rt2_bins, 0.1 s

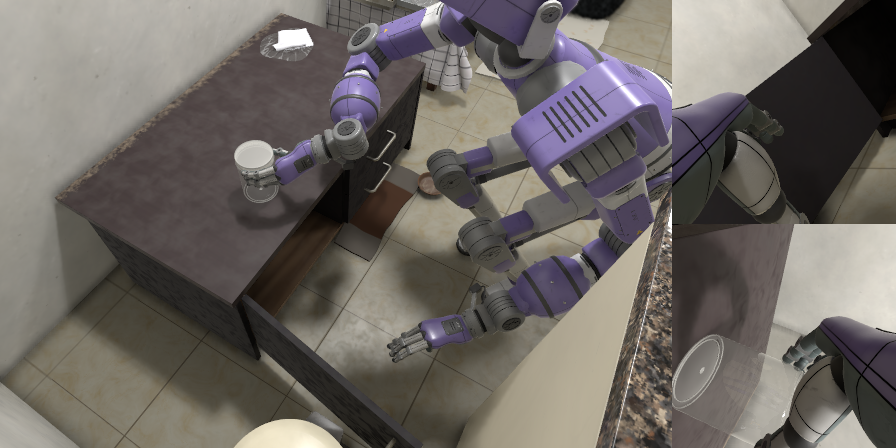R 661 -167 477, 67 -66 -34, 68 73 -5, 85, tips 15 -1 124, 21 100 126, 4 99 125, -13 102 122. L 412 268 257, 54 6 -84, -84 1 -54, 96, tips 15 12 123, 21 -106 124, 4 -106 125, -12 -107 121. Camera 673 608 1295, -14 -57 -81, -97 24 0

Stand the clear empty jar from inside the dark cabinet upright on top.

0 128 128 128 128 128 128 0 129 121 126 128 128 127 128 130 128 128 128 128 128 128 128 128 128 128 0 128 128 128 128 128 128 128 128 128 128 128 128
